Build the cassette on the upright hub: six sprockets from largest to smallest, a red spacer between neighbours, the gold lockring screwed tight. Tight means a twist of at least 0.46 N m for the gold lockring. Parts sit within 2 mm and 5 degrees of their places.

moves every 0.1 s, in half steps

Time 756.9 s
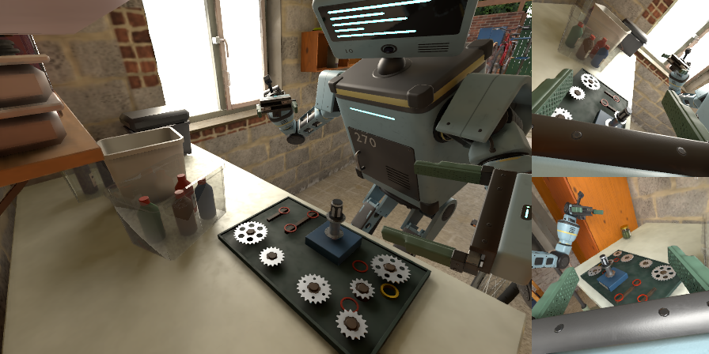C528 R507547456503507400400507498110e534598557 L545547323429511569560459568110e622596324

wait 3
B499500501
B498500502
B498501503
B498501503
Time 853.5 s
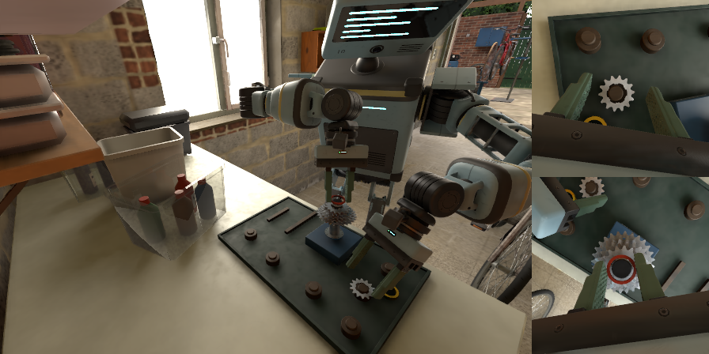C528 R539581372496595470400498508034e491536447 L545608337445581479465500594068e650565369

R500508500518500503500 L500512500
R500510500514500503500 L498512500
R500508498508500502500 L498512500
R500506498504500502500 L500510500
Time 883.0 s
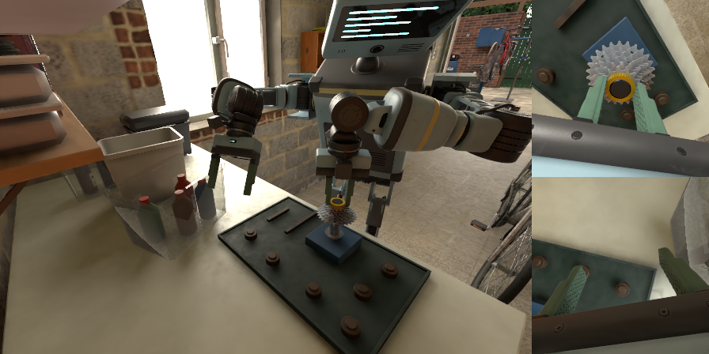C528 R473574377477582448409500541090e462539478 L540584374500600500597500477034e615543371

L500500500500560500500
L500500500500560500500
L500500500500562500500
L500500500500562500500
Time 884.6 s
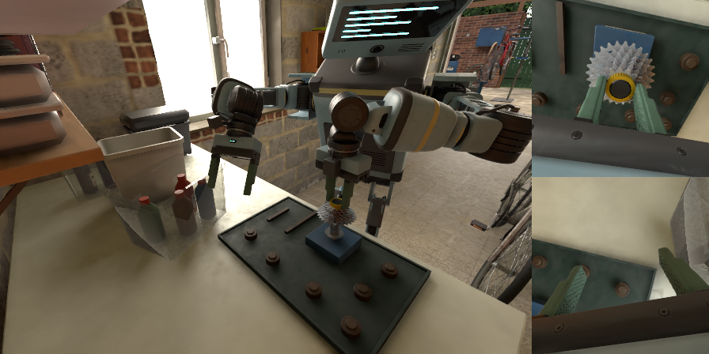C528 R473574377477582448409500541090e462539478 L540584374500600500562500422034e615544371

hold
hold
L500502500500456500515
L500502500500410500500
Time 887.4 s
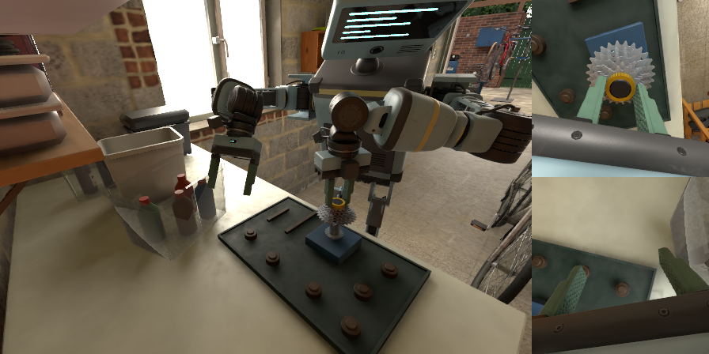C528 R473574377477582448409500541090e462539478 L540584374500600500599500516035e615544371

L500500500500544500500
L500500500500528500500
L500500500500522500500
L500500500500520500500
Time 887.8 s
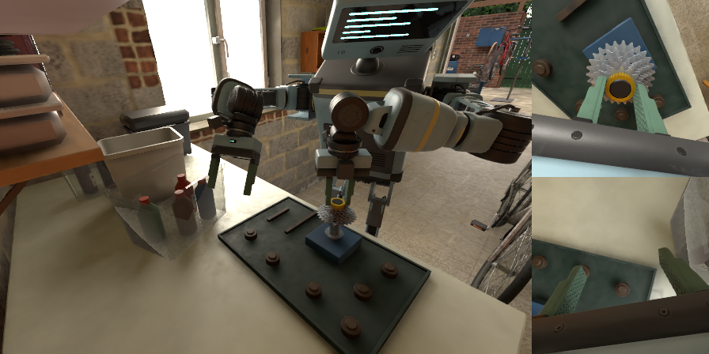C528 R473574377477582448409500541090e462539478 L540584374500600500600500493034e615544371

L500500500500520500500
L500500500500522500500
L500500500500522500500
L500500500500520500500
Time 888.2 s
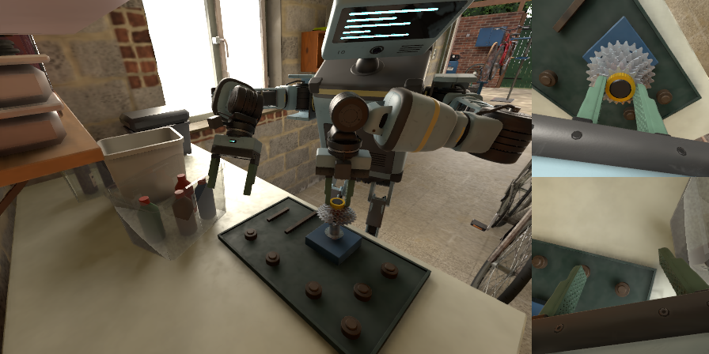C528 R473574377477582448409500541090e462539478 L540584374500600500598500478034e615544371

L500500500500520500500
L500500500500522500500
L500500500500522500500
L500500500500520500500
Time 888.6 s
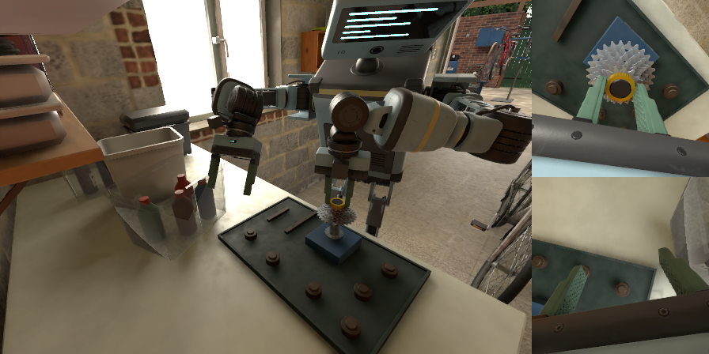C528 R473574377477582448409500541090e462539478 L540584374500600500593500463035e615544371

L500500500500520500500
L500500500500522500500
L500500500500520500500
L500500500500520500500
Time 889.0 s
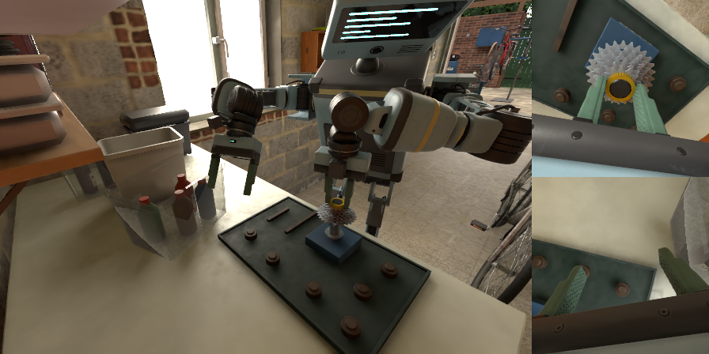C528 R473574377477582448409500541090e462539478 L540584374500600500586500449034e615544371

L500500500500520500500
L500500502500524500500
L500500502500538500500
L500500500500498500500
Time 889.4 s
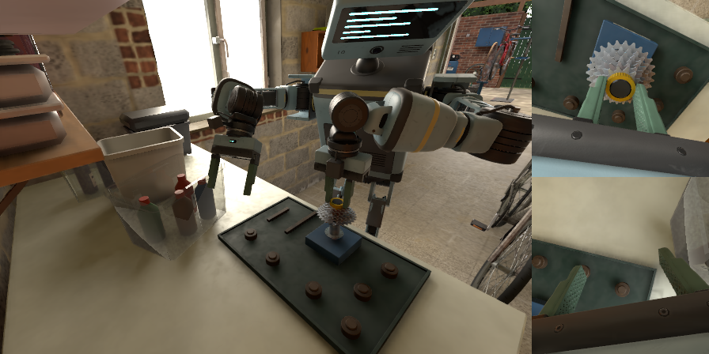C528 R473574377477582448409500541090e462539478 L540584374500600500575500434034e615544371

L500500500500480500500
hold
hold
hold
L500500500500522500500
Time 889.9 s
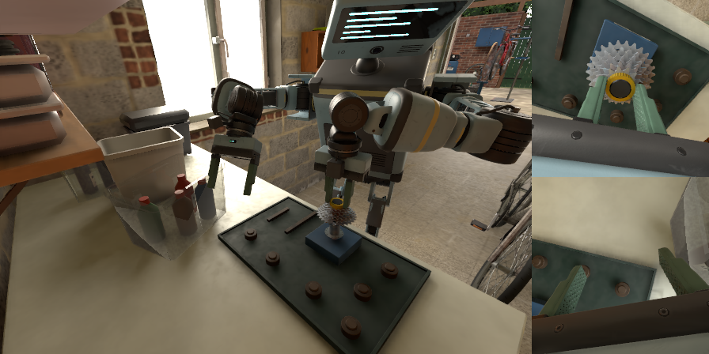C528 R473574377477582448409500541090e462539478 L540584374500600500579500439034e615544371

L500500500500546500500
L500500500500558500500
L500500500500560500500
L500500500500562500500
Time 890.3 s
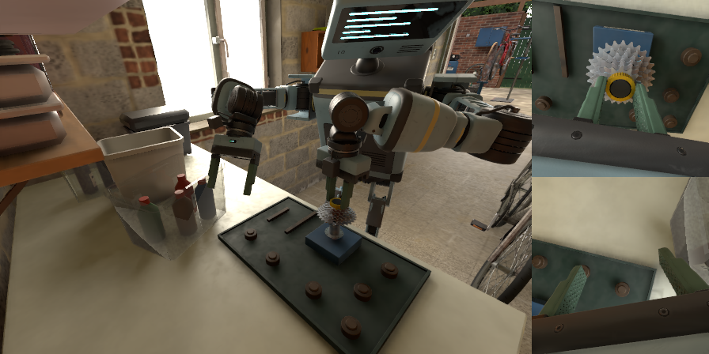C528 R473574377477582448409500541090e462539478 L540584374500600500557501418034e615544371

L500500500500558500500
L500500500500536500500
L500500500500516500500
hold
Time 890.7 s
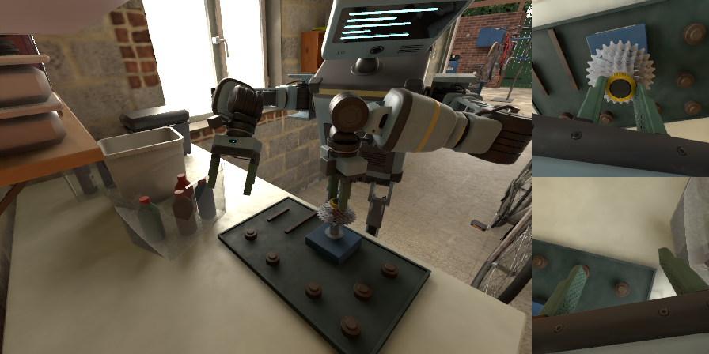C528 R473574377477582448409500541090e462539478 L540584374500600501529501404034e615544371

hold
L500500500500504500531
hold
hold
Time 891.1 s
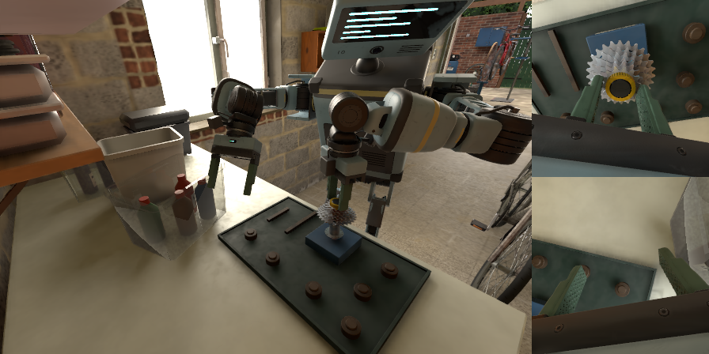C528 R473574377477582448409500541090e462539478 L540584374500600501528501404049e615544371

hold
hold
hold
hold
L502504500498496500500
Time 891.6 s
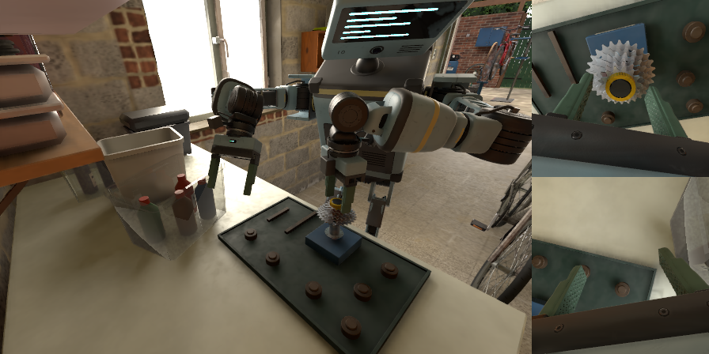C528 R473574377477582448409500541090e462539478 L540584374500600500527501404065e615544371

L502506500498492500500
L500508500500492500500
L498508500500492500500
hold
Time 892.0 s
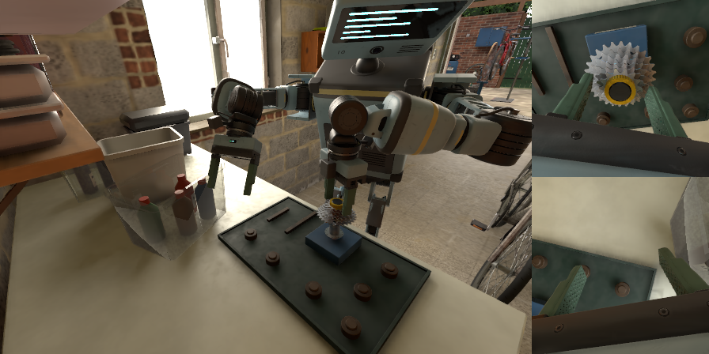C528 R473574377477582448409500541090e462539478 L540586374500600500533500406065e615545371

L500500500
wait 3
L500498500500500500476
hold
hold
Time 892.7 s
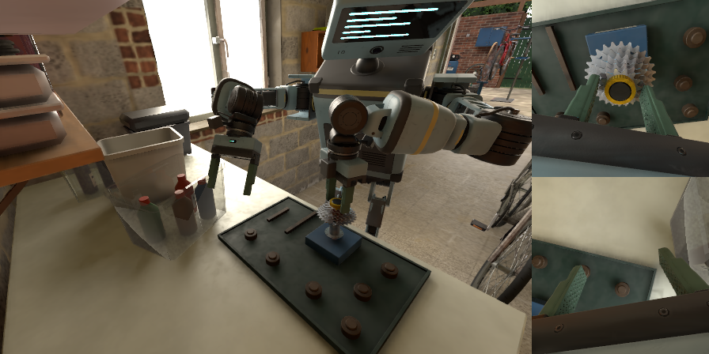C528 R473574377477582448409500541090e462539478 L540586374500600500533500406051e615545371

hold
L500500500500498500500
L500500500500494500492
L500500500500490500500
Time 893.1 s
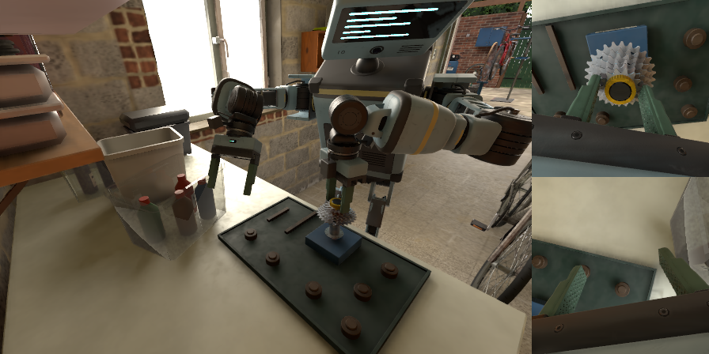C528 R473574377477582448409500541090e462539478 L540586374500600500535500406048e615545371

L500500500500488500500
L500500500500486500500
L500500500500488500500
L500500500500492500500
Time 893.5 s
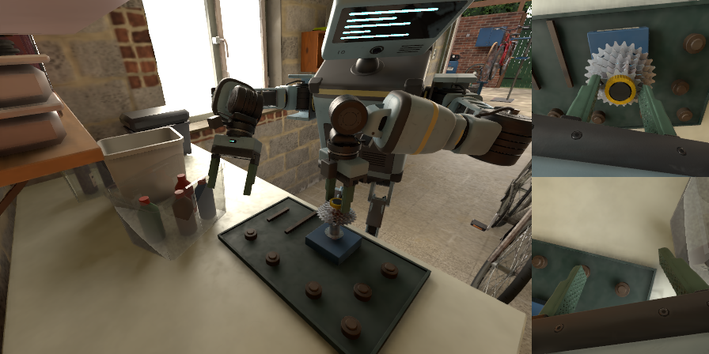C528 R473574377477582448409500541090e462539478 L540586374500600500540500408048e615545371

L500500500500492500500
hold
L500500500500494500500
L500500500500494500500
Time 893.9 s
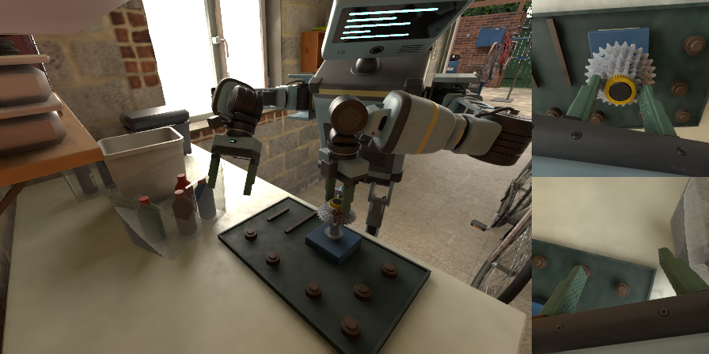C528 R473574377477582448409500541090e462539478 L540586374500600500543500410048e615545371

hold
hold
L500500500500496500510
hold
hold
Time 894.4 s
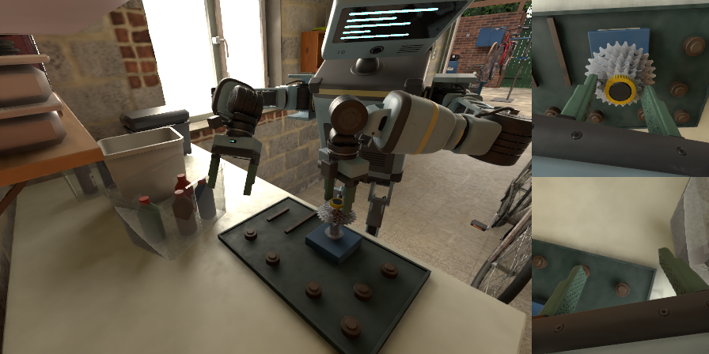C528 R473574377477582448409500541090e462539478 L540586374500600500544500410058e615545371

hold
L500498500500492500500
L500496500500480500500
L500494500500472500500
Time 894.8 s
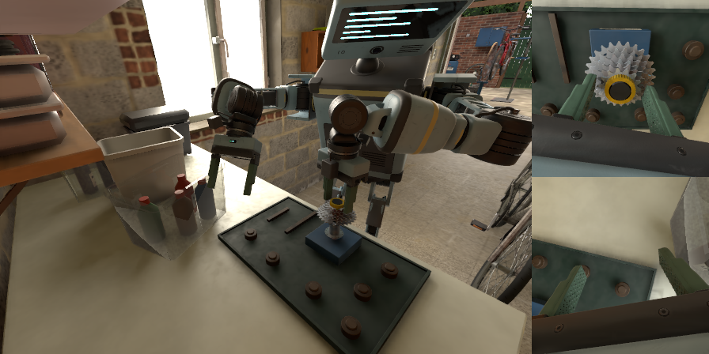C528 R473574377477582448409500541090e462539478 L540585374500600500551500414058e615545371

L500494500500468500500
L500496500500474500500
L500498500500486500500
hold
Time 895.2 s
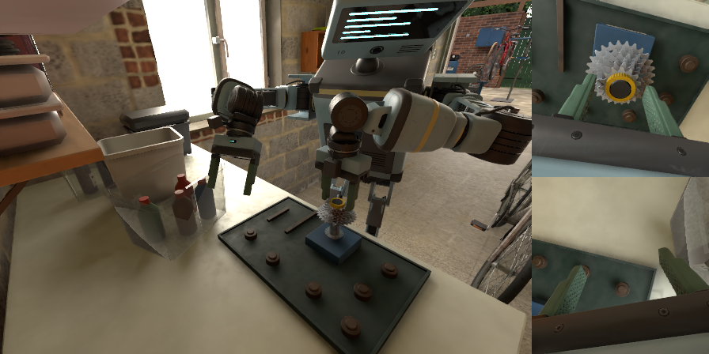C528 R473574377477582448409500541090e462539478 L540584374500600500566500424058e615544371

hold
L500500500500502500465
hold
hold
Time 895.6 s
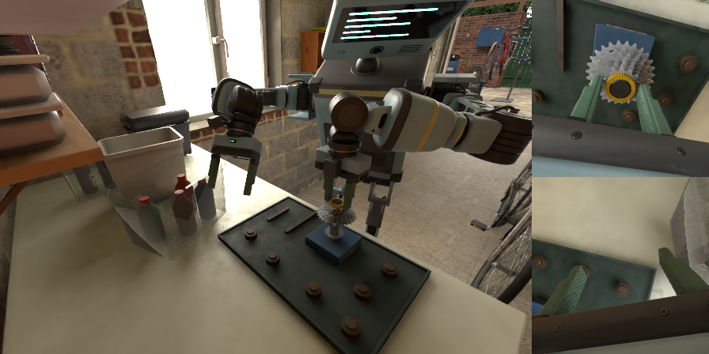C528 R473574377477582448409500541090e462539478 L540584374500600500565500424036e615544371

hold
hold
hold
L500500500500508500500
L500500500500522500500
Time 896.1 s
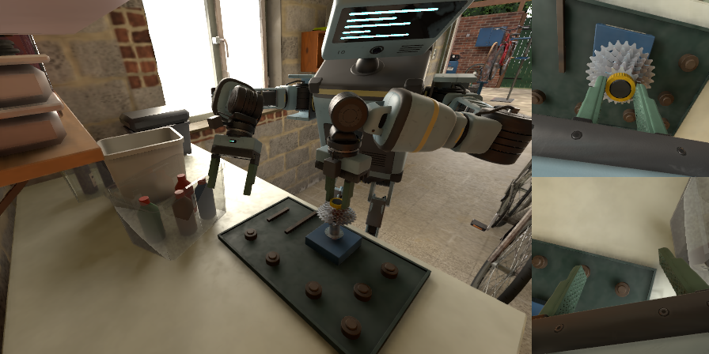C528 R473574377477582448409500541090e462539478 L540584374500600500563500422035e615544371

L500500500500534500500
L500500500500538500500
L500500500500536500500
L500500500500534500500
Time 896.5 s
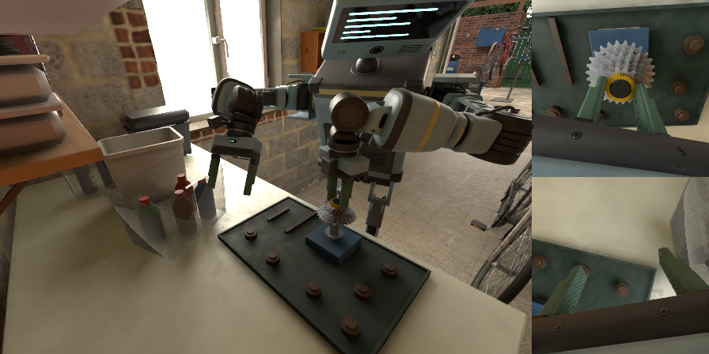C528 R473574377477582448409500541090e462539478 L540584374500600500543500410034e615544371

L500500500500528498500
hold
L500500500500508500500
hold
hold
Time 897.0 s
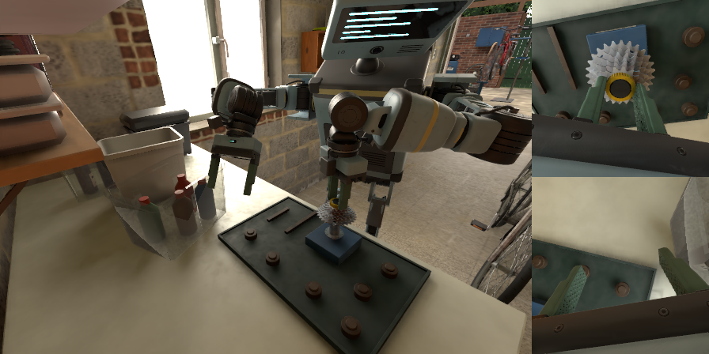C528 R473574377477582448409500541090e462539478 L540584374500600500533500406034e615544371

L500500500500514500500
L500500500500522500500
L500500500500518500500
hold
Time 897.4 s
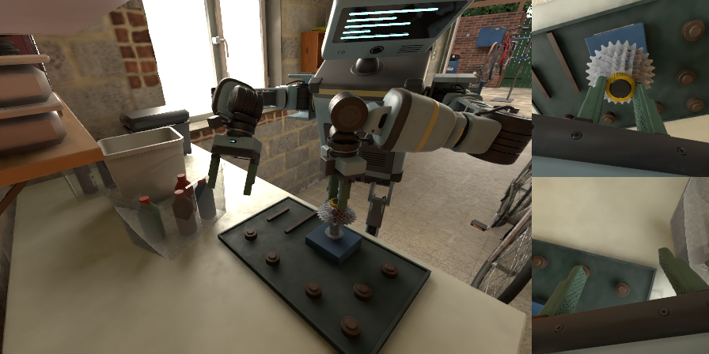C528 R473574377477582448409500541090e462539478 L540584374500600500525500403034e615544371

hold
L500500500500458500515
L500500500500412500500
L500500500500396500500
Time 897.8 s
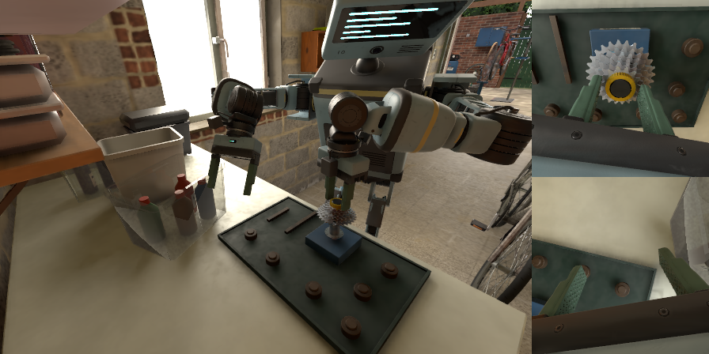C528 R473574377477582448409500541090e462539478 L540584374500600500555500416049e615544371

L500500500500394500500
L500500500500392502500
L500500500500392502500
L502500500500392500500
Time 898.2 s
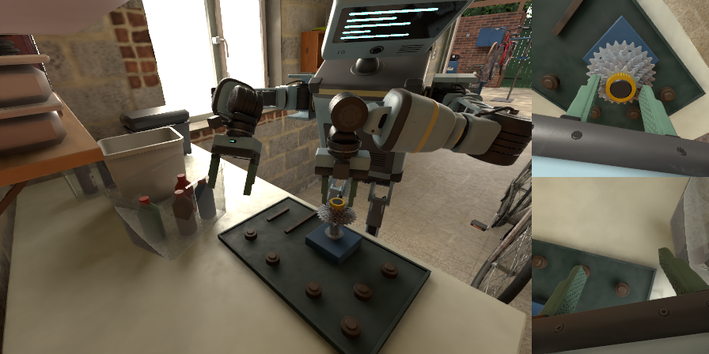C528 R473574377477582448409500541090e462539478 L540584374500600500598500483049e615545371

L500500500502390500500e502494500
L498500500500392502500
L500500498500400500500
L502500500500438500500
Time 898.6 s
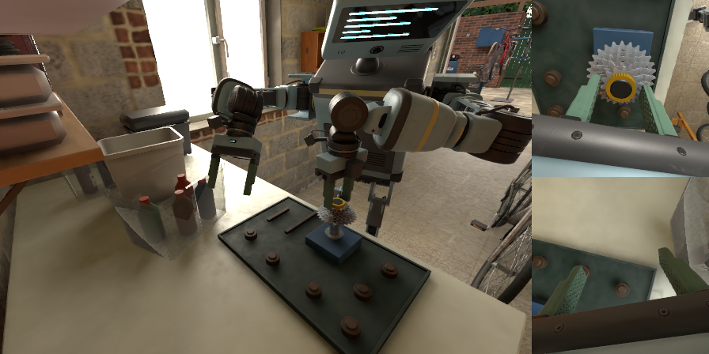C528 R473574377477582448409500541090e462539478 L540584374500600500580500560049e615544371

L500500500500480500500
L500500500
L500500500500500500474
hold
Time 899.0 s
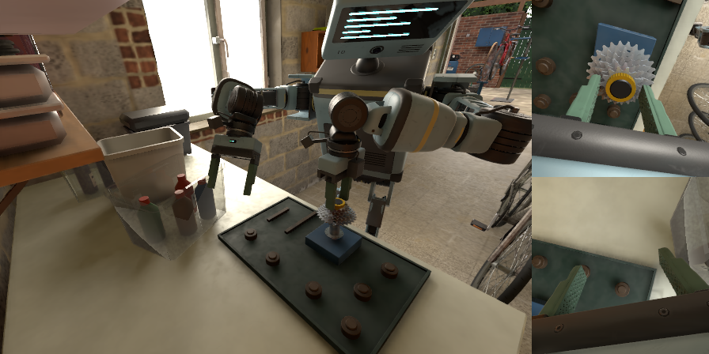C528 R473574377477582448409500541090e462539478 L540584374500600500574500567042e615544371

L500500500
hold
L500500500500504500500
L500500500500524500500
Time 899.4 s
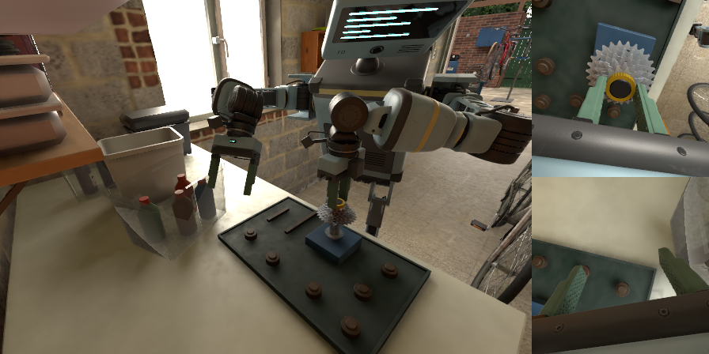C528 R473574377477582448409500541090e462539478 L540584374500600500576500565034e615544371

L500500500500544500500
L500500500500554500500
L500500500500556500500
L500500500500554500500
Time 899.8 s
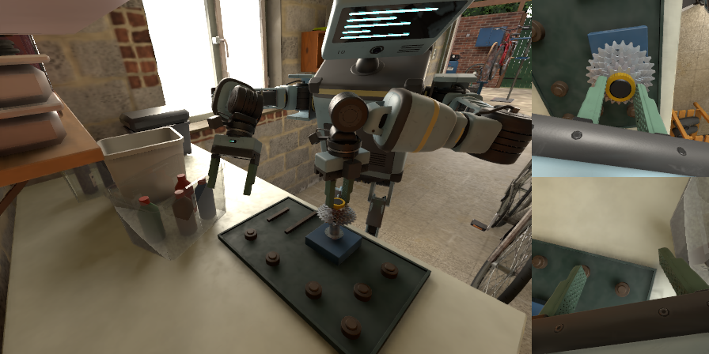C528 R473574377477582448409500541090e462539478 L540584374500600500595500532034e615544371

L500500500500552500500
L500500500500556500500
L500500500500558500500
L500500500500558500500
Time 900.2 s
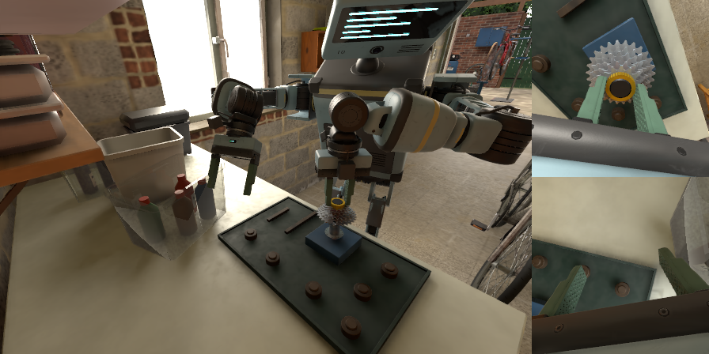C528 R473574377477582448409500541090e462539478 L540584374500600500600500494035e615544371

L500500502500558500500
L500500502500558500500
L500500500500554500500
L500500500500554500500
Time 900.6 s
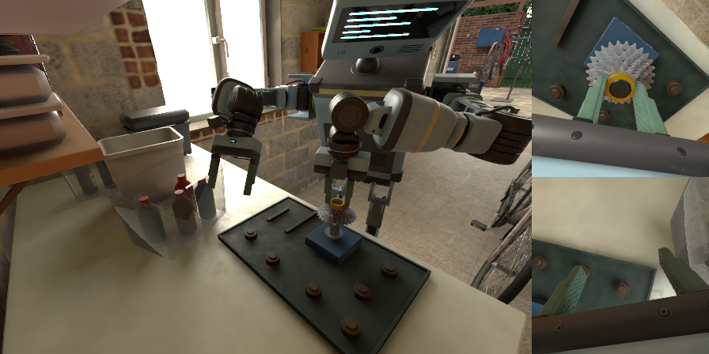C528 R473574377477582448409500541090e462539478 L540584374500600500589500455034e615544371

L500500500500550500500
L500500500500534500500
hold
hold
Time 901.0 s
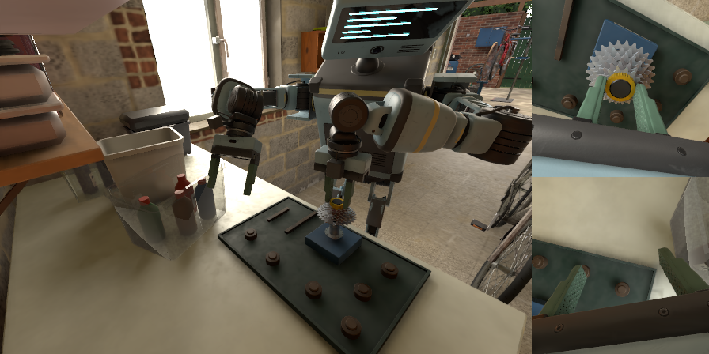C528 R473574377477582448409500541090e462539478 L540584374500600500579500439034e615544371

L500500500500514500500
L500500500500522500500
L500500500500516500500
hold
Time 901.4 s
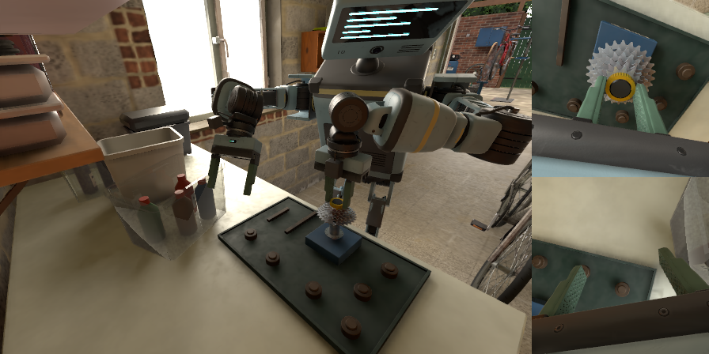C528 R473574377477582448409500541090e462539478 L540584374500600500573500432035e615544371

hold
L500500500500502500518
hold
hold
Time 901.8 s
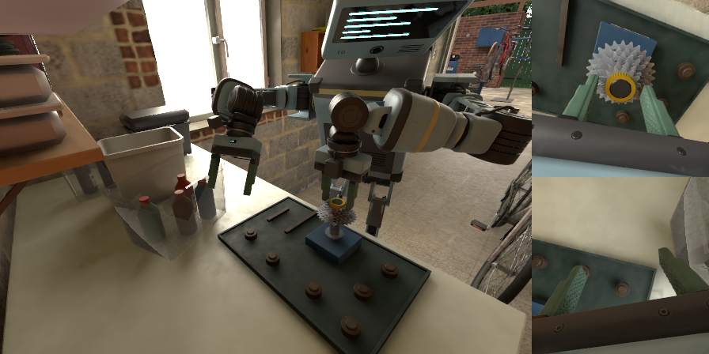C528 R473574377477582448409500541090e462539478 L540584374500600500573500431052e615544371

hold
L500498500
L500484500
L502468500498500500515
L510450508e512456499
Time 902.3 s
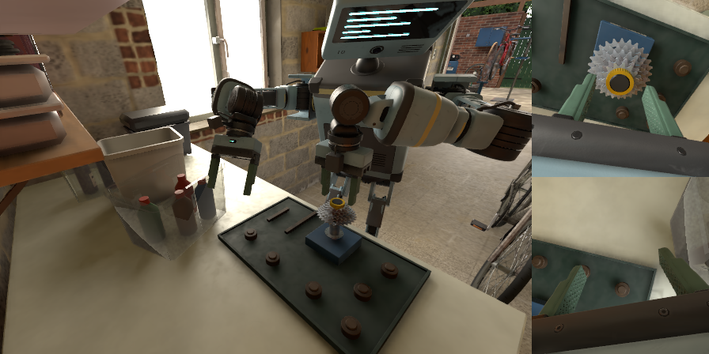C528 R473574377477582448409500541090e462539478 L540580374500600500573500431065e615542371

L523438517e520440499
L539440526e532438499
L548452534e540452496
L543468532502500500500e538476494
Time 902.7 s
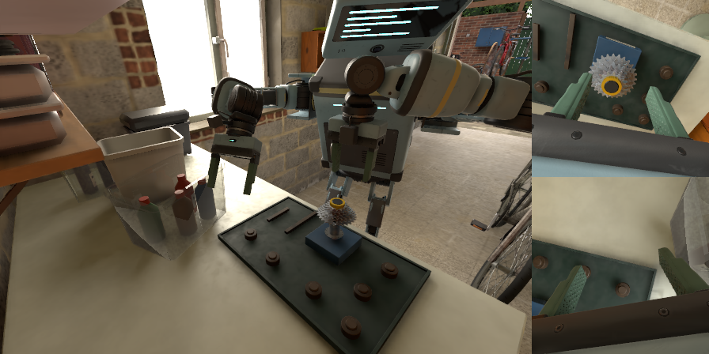C528 R473574377477582448409500541090e462539478 L549568381500600499573500431067e622530370

L533482525e526490495
L517486511
hold
hold
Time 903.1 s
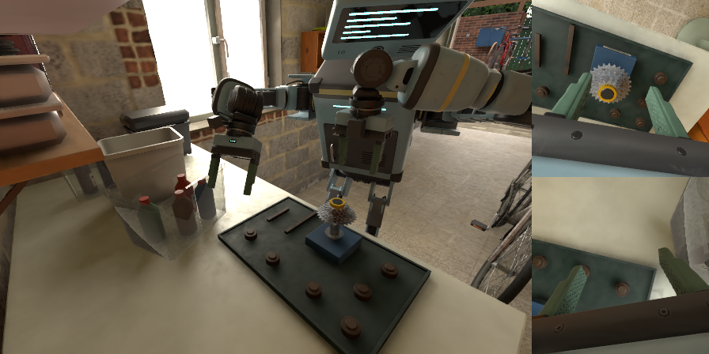C528 R473574377477582448409500541090e462539478 L552566383500600500573500431067e626528370

hold
hold
hold
hold
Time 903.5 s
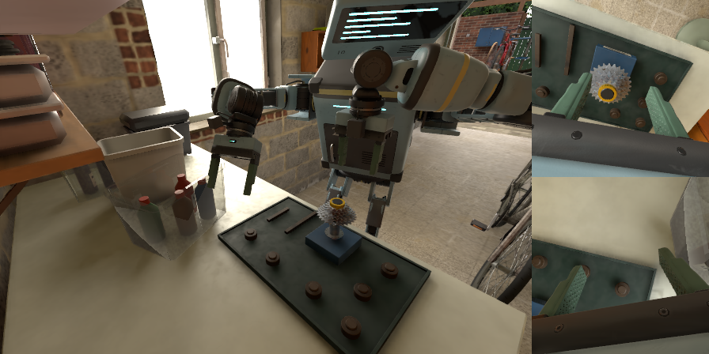C528 R473574377477582448409500541090e462539478 L552566383500600500573500431067e626528370

hold
hold
hold
hold
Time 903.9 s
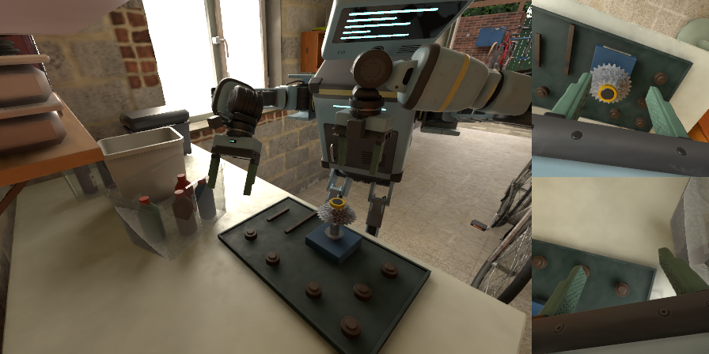C528 R473574377477582448409500541090e462539478 L552566383500600500573500431067e626528370

done
